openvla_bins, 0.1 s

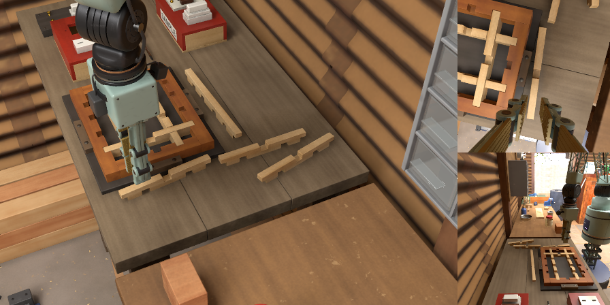R -179 28 1219, 1 70 71, 50 61 -61, 25. Camera 955, -1 -71 -70

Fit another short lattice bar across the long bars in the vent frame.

128 129 128 128 128 128 37
